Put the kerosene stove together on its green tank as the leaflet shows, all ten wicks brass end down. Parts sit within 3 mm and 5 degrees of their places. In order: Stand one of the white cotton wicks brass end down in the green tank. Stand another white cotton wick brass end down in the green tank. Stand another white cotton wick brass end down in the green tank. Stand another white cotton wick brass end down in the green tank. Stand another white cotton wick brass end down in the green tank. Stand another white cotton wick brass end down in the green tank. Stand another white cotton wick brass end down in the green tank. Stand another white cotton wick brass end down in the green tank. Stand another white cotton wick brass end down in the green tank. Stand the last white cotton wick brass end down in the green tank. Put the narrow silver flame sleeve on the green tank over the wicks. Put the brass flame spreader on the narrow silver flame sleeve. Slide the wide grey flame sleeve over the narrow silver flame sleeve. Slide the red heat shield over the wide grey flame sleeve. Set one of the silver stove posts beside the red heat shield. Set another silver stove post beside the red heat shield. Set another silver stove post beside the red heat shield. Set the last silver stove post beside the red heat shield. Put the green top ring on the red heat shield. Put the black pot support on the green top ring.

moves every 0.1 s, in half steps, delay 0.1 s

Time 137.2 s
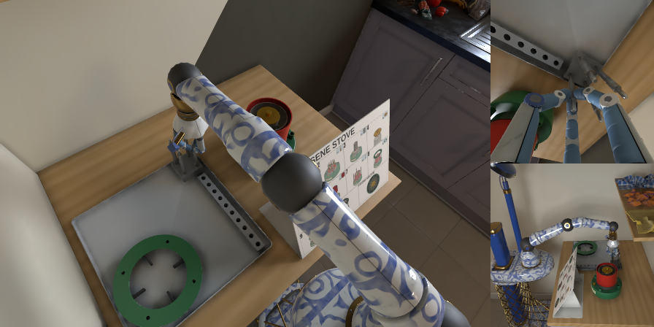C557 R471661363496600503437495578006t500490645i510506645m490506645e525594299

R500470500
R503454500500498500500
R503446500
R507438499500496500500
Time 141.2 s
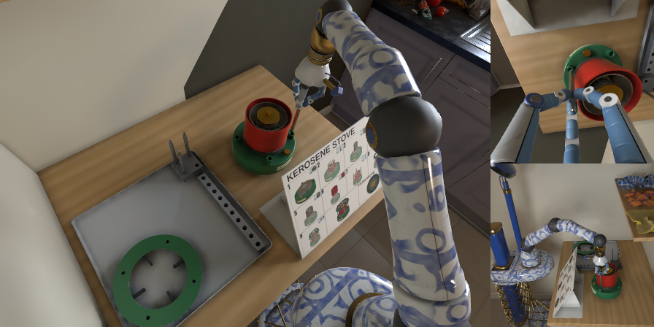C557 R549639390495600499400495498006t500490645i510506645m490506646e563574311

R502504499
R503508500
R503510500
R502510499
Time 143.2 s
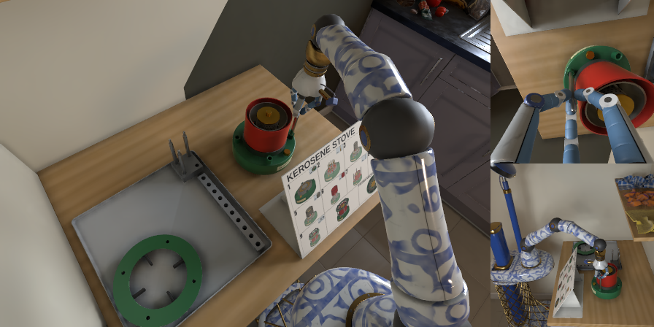C557 R549647390496600500400496498006t500490645i509507645m489504646e561574311

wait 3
Rt500506497i491494495m511496495
R500498500t500501500i499499500m501500500
Rt500499500i501500500m499500500
R500496500t500499500i501501500m499501500
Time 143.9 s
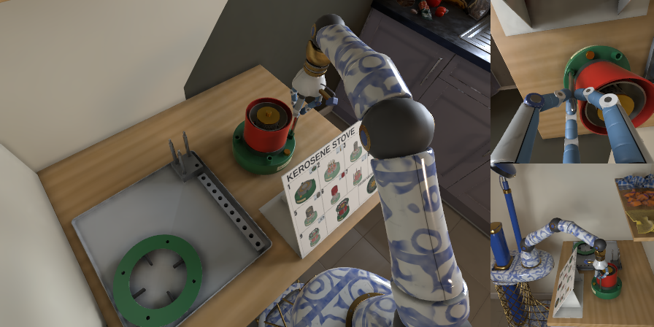C557 R549647390496600500400496498009t500489646i510507646m488505646e561574311

R500480500t500498499i501501499m499501499
R500460500t500498499i502501499m498501499
R500448500
R500444500500502500500t500496501i503501501m498502501
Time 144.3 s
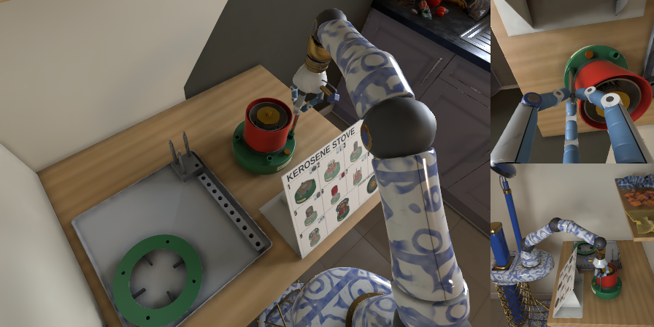C557 R549641390496600500400496498012t500487645i512508645m486506646e562573310

R497438500498508501500t500496501i503501501m498503501
R488430497498516504500t500496501i503501501
R465428494498524507500
R443430489497530510500m499501500
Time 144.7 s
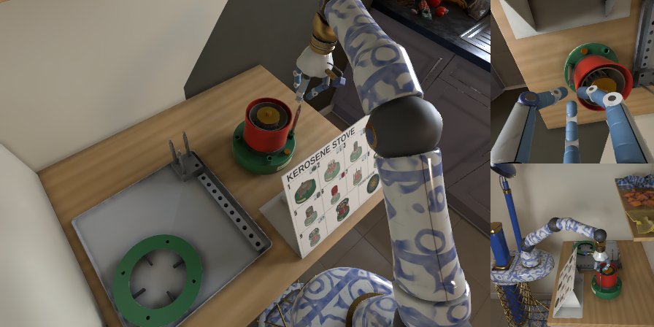C557 R547627390494600500400494506019t500482646i515509646m484509646e563573311

R425452485497532510500i501500500
R416476484496534511500t500499500
R418496486495534509500
R422508485495534509500
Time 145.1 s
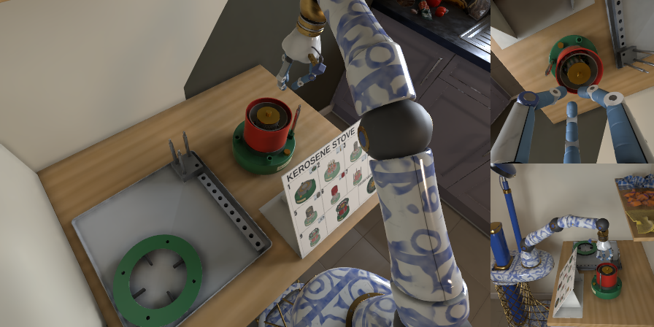C557 R529619386487599500407488534021t500481646i516509646m484509646e558576311

R425514485496534511500
R428518486494534512500
R430522486493534511500
R432522488493532511500
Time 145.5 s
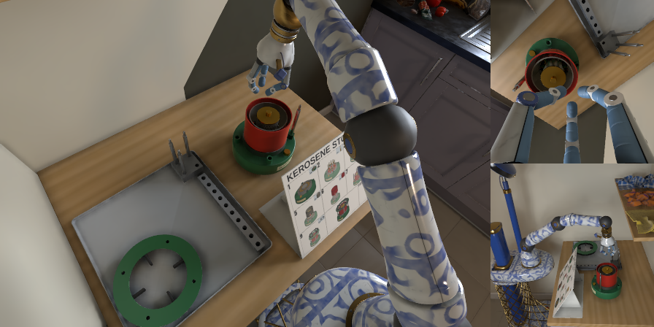C557 R515622383480598500418483554021t500481646i516509646m484509646e553576308

R432522488493532511500
R433522486493534511500
R430524486490534510500
R430524486490532510500
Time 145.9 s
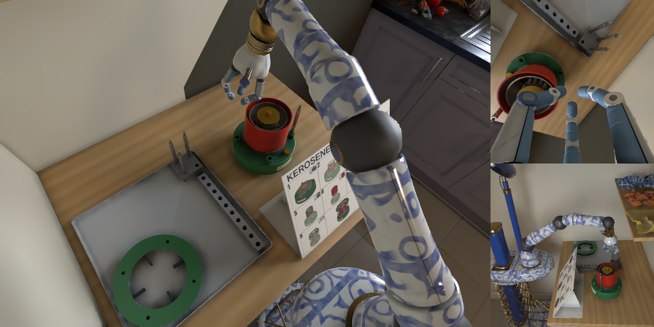C557 R500627380473596500435482574021t500481646i516509646m484509646e547577306

R426526487490532510500
R425528485490532510500
R419532485490532510500
R414538484489532511500
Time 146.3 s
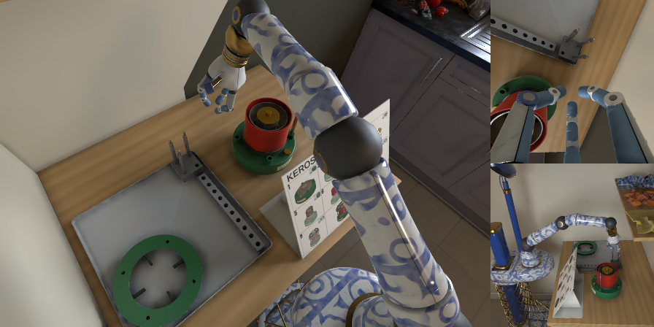C557 R483633377467594500456485589021t500481646i516509646m484509646e541582306

R416544484490530510500
R423550487492524509500
R450548491495516507500e472526497
R476540496497508502500
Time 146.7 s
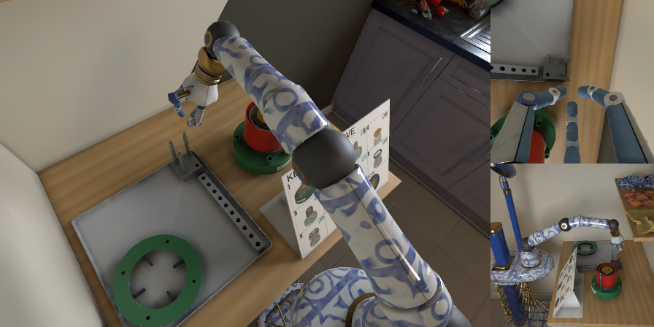C557 R466643373461592500476489596022t500481646i516509646m484509646e535589305

R493522498498504501500
R500506500
hold
hold
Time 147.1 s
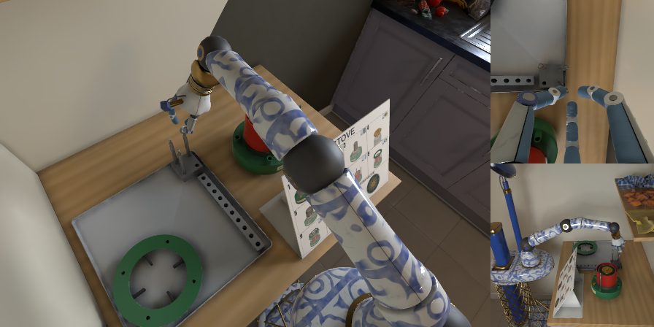C557 R464647373460592501479490597022t500481646i516509646m484509646e534590305

hold
R502516499501498502500
R502534499
R500548497
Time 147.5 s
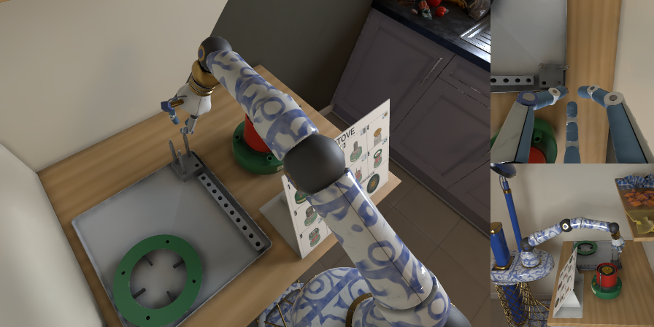C557 R464650373459591501478489597022t500481646i516509646m484509646e533589304

R502554499t500502500i498499500m502499500
R502546499t500504500i496498500m504498500
R500534500
R500518500t500504500i496498500m504498500
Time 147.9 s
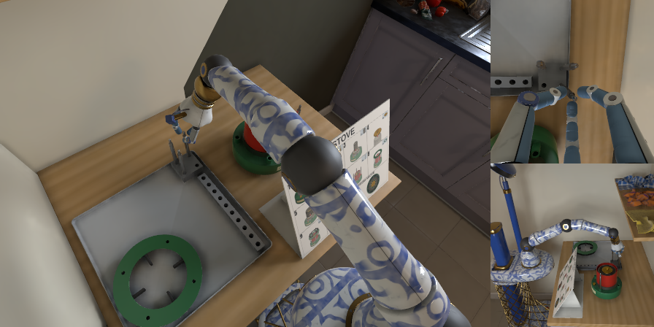C557 R464660373459591501478490597017t500484646i514508646m486508647e533591305

Rt500504500i496498500m504498500
Rt500502500i499499500m501499500
Rt500503498i495497497m506497497
Rt500509495i488493492m512493492
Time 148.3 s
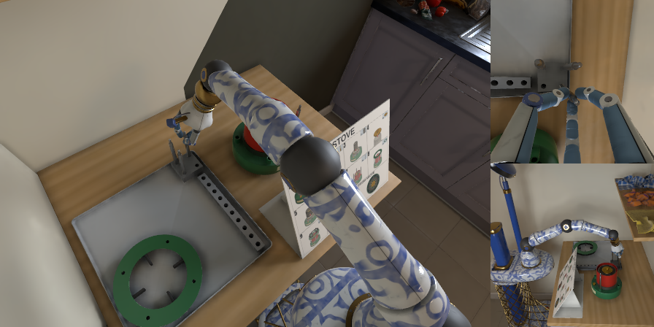C557 R464661373459591501478489597010t500486646i511507646m489507647e533591305

Rt500514492i482489488m518489488
R500496500t500513493i484490489m517490489
R500480500
R500464500i485491490m516491490
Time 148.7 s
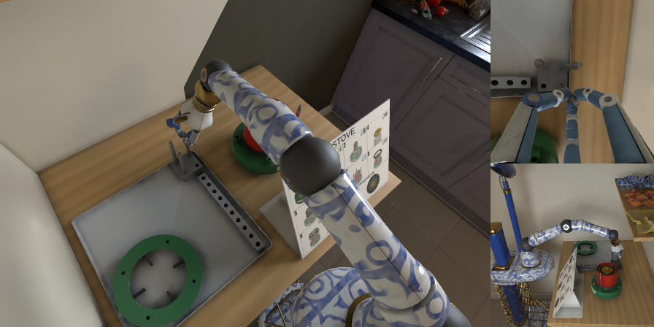C557 R464661373459591501478490597007t500488645i509506645m490506645e533591305

R502450499
R500444500500502500500
R502434499499508498500
R504424499498514497500
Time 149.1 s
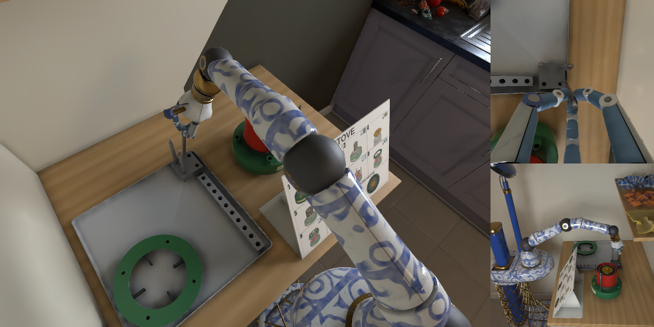C557 R464650373460591501479489597007t500488645i509506645m490506645e534588304

R511408501496520495500
R520402502495526494500
R532406502495530494500
R545414503495530494500
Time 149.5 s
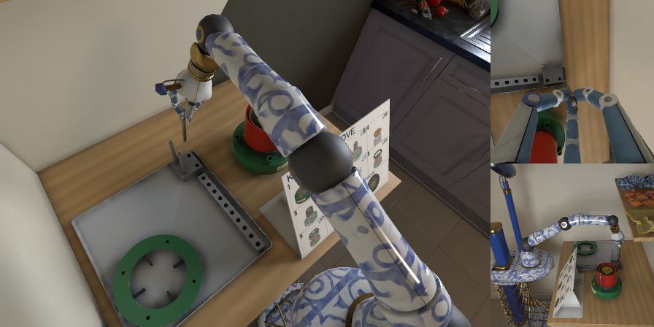C557 R468630373464593505496492600007t500488645i509506645m490506645e536584303

R559428504495530494500
R568446505495532494500
R573464506497532492500i486491491m515490490
R579478509498532494500e515454468
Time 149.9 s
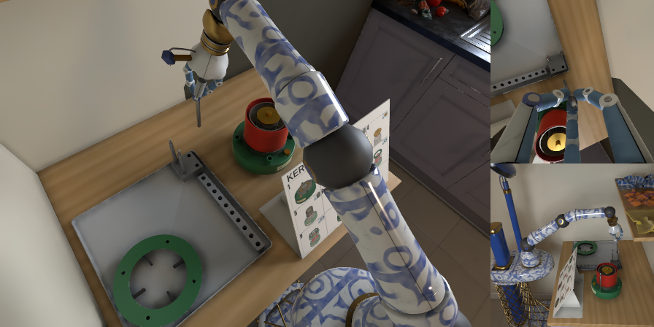C557 R481616374469595510519495598007t500488645i509506645m490506645e541575299

R581484515499532496500
R579484522499532496500
R576484535498532494500
R573484544499532496500
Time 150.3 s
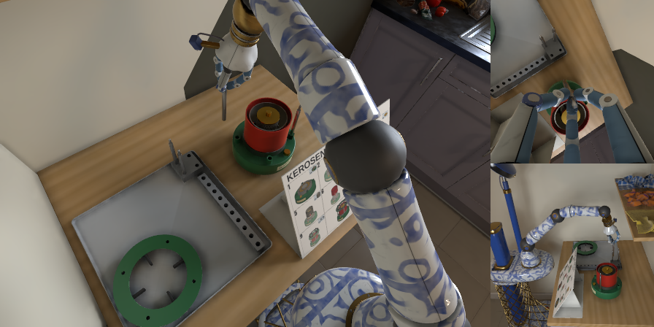C557 R498613379475596516542496591007t500488645i509506645m490505645e545569297

R569486555500532497500
R564484564503532498500
R559486575507532499500
R557490582514530504500
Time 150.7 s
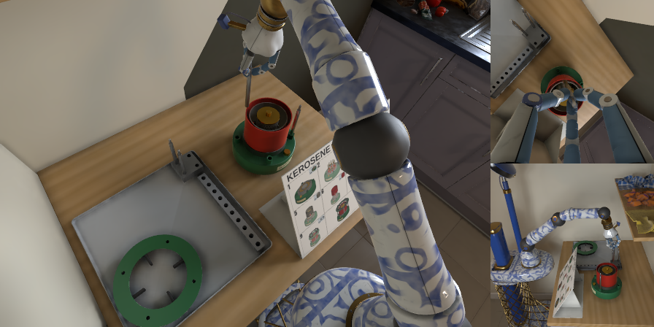C557 R513609392482596522563494578007t500488645i509506645m490505645e551576307

R553498580518526506500t500513493i487491492
R547508572518522506500
R528522549510514503500
R513530523501508502500
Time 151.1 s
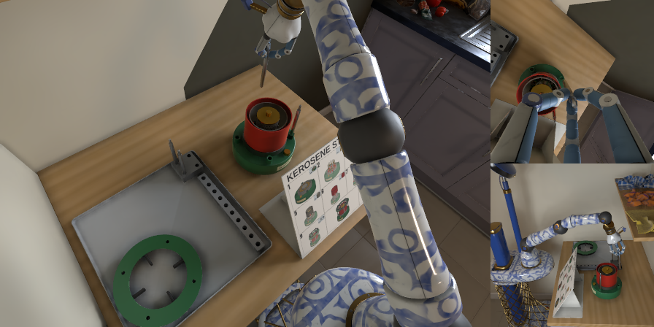C557 R524611409484592536577489563007t500488645i509505645m490505645e556582314

R502520509
hold
hold
hold
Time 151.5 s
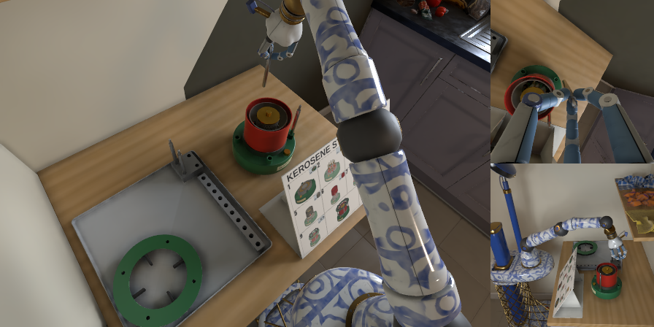C557 R524614410484592536577490562007t500488645i509505645m490505645e556583315

hold
R499518498496500498500
R499540498492500499500
R499550498490500500500
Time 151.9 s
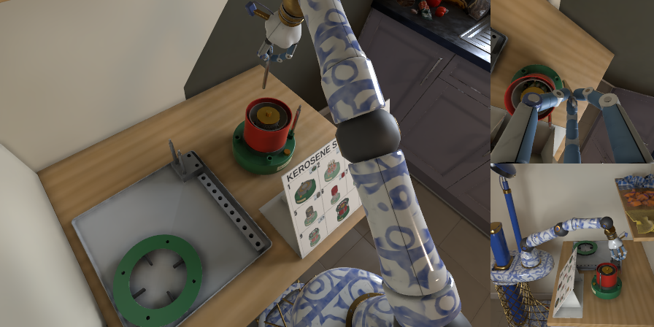C557 R524618410484593533577491563007t500488645i509505645m490505645e555585316

R499548498492500499500
R499548498490500497500
R499552498490500497500
R500556500
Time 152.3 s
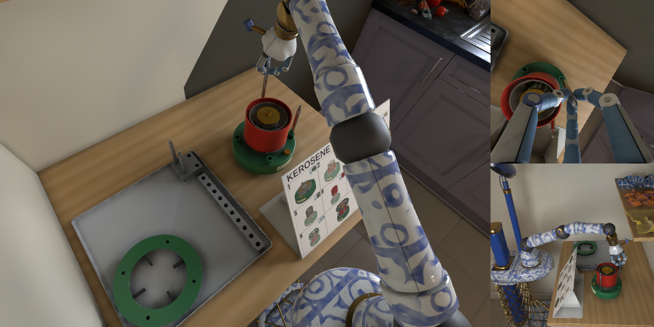C557 R524629410486595526577494563007t500488645i509505645m490505645e555590318

R500556497
R500546497
R500534500
R500516500
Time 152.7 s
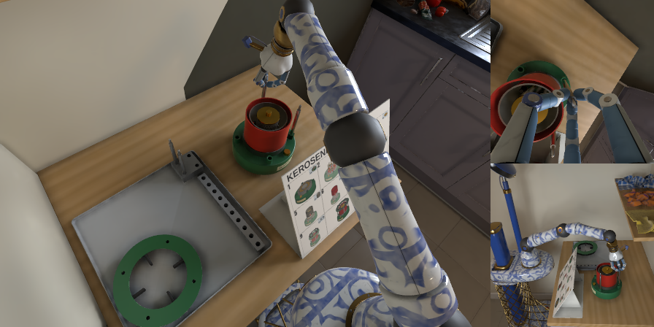C557 R523639410486596526577495563007t500488645i509505645m490505645e551587315

hold
Ri488490492m515489490
hold
hold
R500502500
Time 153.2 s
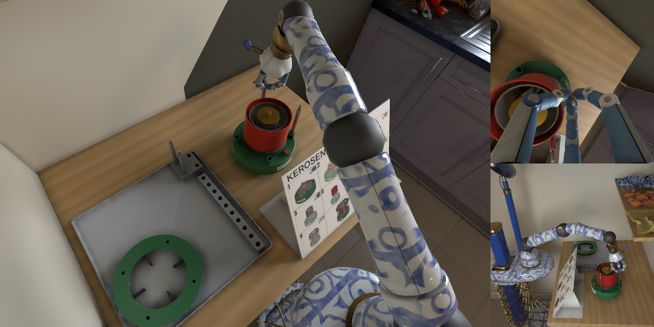C557 R523640410486596526577494563007t500487645i509505645m490505645e551587315

R502506499
R502510499
R502508499
R500508500
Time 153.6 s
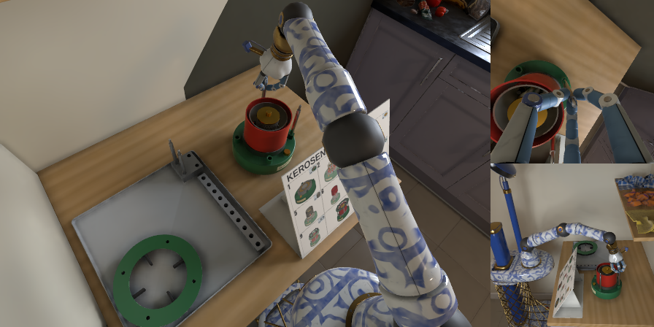C557 R524642410486596526577494563007t500487645i509505645m490505645e551587315

R500508500
R500510500
R499508498e490504500
R500510500
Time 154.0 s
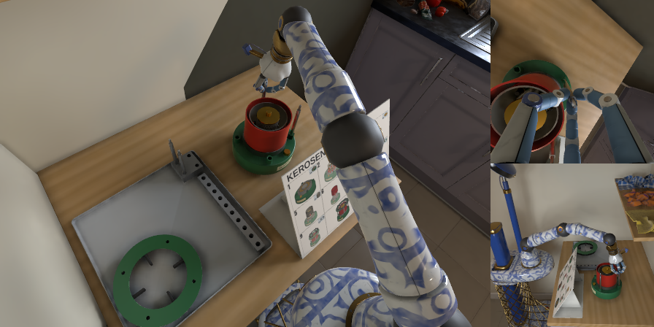C557 R524644410486596526577495563007t500487645i509505645m490505645e550587315

R500510500499500498500
R503510500
R501510502
R500510500t500514492i488491492
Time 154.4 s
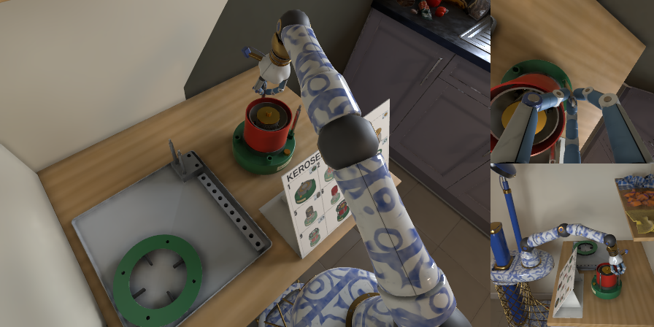C557 R524646410486596525577495563007t500487645i509505645m490505645e549589315

R500508500
R500506500
hold
hold
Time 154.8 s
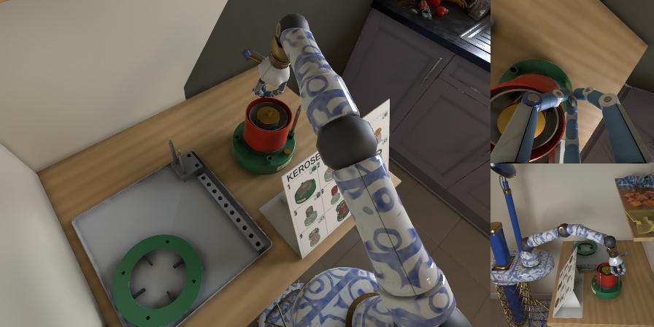C557 R524648410486596525577494563007t500487645i509505645m490505645e549589315

Rt500511494i490493494m512491492
Rt500504498i496497498m505496497
R500498500t500499500i501500500m499500500
R500496500t500499500i501501500m499501500
R500482500t500499500i501501500m499501500
R500462500t500499500i501501500m499501500
R502450499
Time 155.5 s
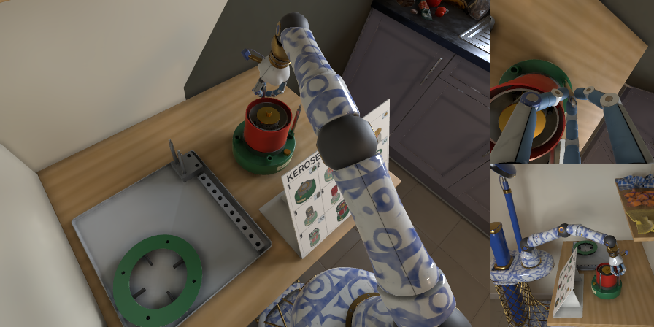C557 R523645410486596525577494563011t500485646i511506645m488506646e550589315

R500446500i502501500m498501500
R496442498500496500500t500499500i503502500m497502500
R492442493502492499500t500498501i503502501
R474440477500486497500m498502501
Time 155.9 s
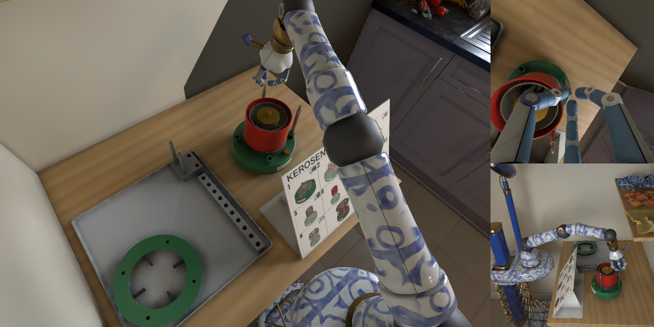C557 R523633410486596525576494565015t500484646i513508645m486508646e553589317

R452444459501480494500i502501501
R434464445498476491500t500499500
R422486434494472489500
R421504435494468489500
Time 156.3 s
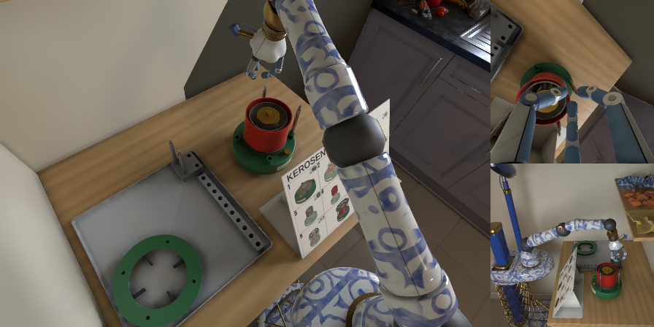C557 R512623400487597523565490576019t500483647i515509646m485509647e547586312

R424516435495466491500
R426522436497466492500
R430522438497468492500
R432524439497468492500
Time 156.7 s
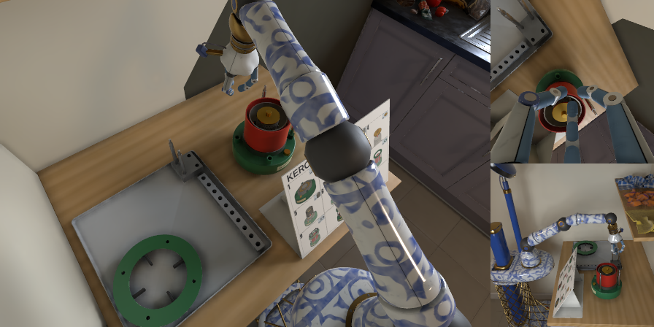C557 R496627386489598517543489590020t500482646i515509646m485509647e538582303

R430526440495466494500
R429528439495466494500
R428530437495468494500
R425532434496468495500
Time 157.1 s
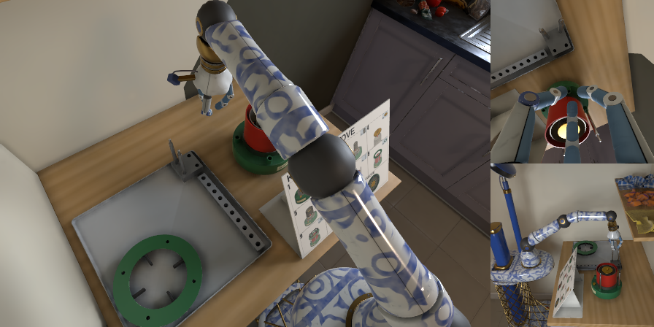C557 R481633372491599512519490598020t500482646i515509646m485509647e531583298

R426536436496470495500e460524475
R431542442496476495500
R440546450498480497500
R462544468497488500500
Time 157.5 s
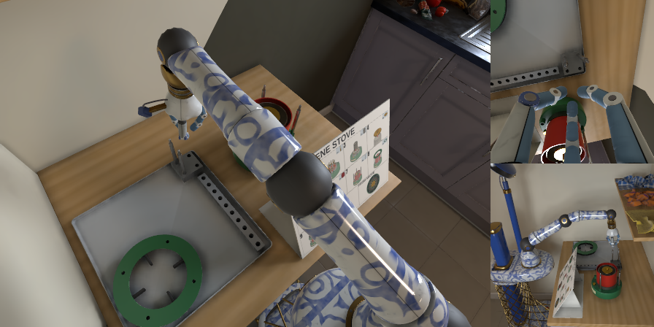C557 R466641358493599508498492600020t500482646i515509646m485509647e523589293

R485536484498494501500
R496520495
R500506500
R501500502500500500500
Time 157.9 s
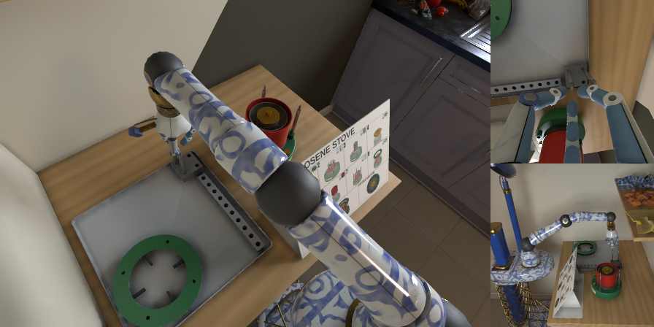C557 R462648355492599507494493600020t500482646i515509646m485509647e522589291

hold
hold
hold
hold
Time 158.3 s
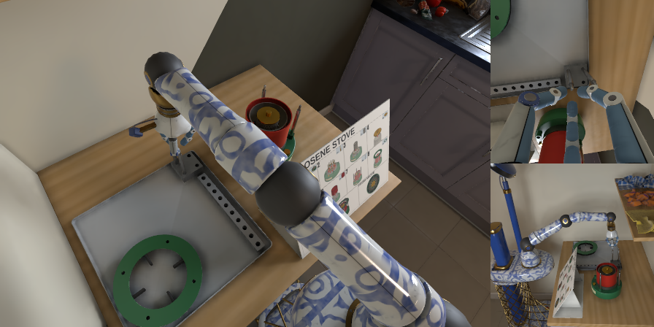C557 R462648355493599507494493600020t500482646i515509646m485509647e522589292

hold
R500514500
R498530501
R498544501
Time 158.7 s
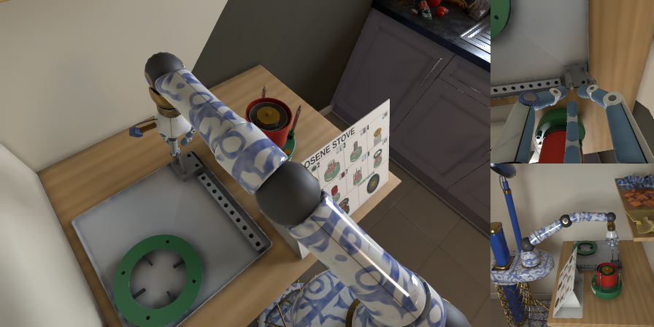C557 R462650355492599507494493600020t500482646i515509646m485509647e521590291

R501550502t500502500i498499500m503498500
R502544499t500505500i496498500m504497500
R500532500m505497500
R500516500t500505500i496498500m504497500
